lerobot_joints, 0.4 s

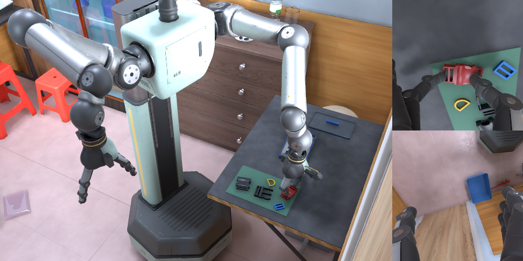R joints 9 136 -11 110 -73 43 18, 361 -526 1136, 0 0 -100, 0 100 0, 126, tips 0 -75 145, 23 74 147, 0 74 147, -23 74 147. L joints 101 1 -128 70 -57 23 -109, 601 28 831, -1 1 -100, -1 -100 -1, 36, tips 0 28 145, 23 -94 136, 0 -26 147, -23 -94 136. Torso joints 704. Base. Camera 1080 -859 1972, -55 51 -66, 71 71 -4
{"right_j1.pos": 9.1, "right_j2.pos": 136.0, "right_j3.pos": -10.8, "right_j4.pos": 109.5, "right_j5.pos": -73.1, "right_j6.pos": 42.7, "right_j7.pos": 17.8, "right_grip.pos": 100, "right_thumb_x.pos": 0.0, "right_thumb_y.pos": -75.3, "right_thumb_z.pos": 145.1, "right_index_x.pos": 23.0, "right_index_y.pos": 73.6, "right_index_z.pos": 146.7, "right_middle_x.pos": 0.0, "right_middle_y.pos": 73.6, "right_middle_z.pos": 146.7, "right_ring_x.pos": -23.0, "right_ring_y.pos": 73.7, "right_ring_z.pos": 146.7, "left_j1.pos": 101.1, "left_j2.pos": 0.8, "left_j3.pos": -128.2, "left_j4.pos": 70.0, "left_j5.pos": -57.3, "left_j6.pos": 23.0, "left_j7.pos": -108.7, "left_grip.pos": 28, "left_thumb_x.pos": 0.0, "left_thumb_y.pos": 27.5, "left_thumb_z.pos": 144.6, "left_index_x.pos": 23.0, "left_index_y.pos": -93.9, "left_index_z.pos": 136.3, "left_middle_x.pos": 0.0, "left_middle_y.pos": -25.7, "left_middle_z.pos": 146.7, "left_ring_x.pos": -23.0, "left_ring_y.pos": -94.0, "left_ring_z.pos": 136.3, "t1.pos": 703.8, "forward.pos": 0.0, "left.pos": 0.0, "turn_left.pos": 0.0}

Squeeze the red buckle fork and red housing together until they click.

{"right_j1.pos": 9.2, "right_j2.pos": 136.0, "right_j3.pos": -10.9, "right_j4.pos": 109.6, "right_j5.pos": -73.2, "right_j6.pos": 42.7, "right_j7.pos": 17.8, "right_grip.pos": 100, "right_thumb_x.pos": 0.0, "right_thumb_y.pos": -75.3, "right_thumb_z.pos": 145.1, "right_index_x.pos": 23.0, "right_index_y.pos": 73.6, "right_index_z.pos": 146.8, "right_middle_x.pos": 0.0, "right_middle_y.pos": 73.6, "right_middle_z.pos": 146.8, "right_ring_x.pos": -23.0, "right_ring_y.pos": 73.6, "right_ring_z.pos": 146.8, "left_j1.pos": 102.0, "left_j2.pos": 2.0, "left_j3.pos": -126.8, "left_j4.pos": 71.7, "left_j5.pos": -58.1, "left_j6.pos": 22.1, "left_j7.pos": -105.8, "left_grip.pos": 16, "left_thumb_x.pos": 0.0, "left_thumb_y.pos": 16.0, "left_thumb_z.pos": 141.0, "left_index_x.pos": 23.0, "left_index_y.pos": -99.4, "left_index_z.pos": 132.3, "left_middle_x.pos": 0.0, "left_middle_y.pos": -6.3, "left_middle_z.pos": 139.5, "left_ring_x.pos": -23.0, "left_ring_y.pos": -99.6, "left_ring_z.pos": 131.5, "t1.pos": 703.9, "forward.pos": -0.1, "left.pos": 0.0, "turn_left.pos": 0.0}
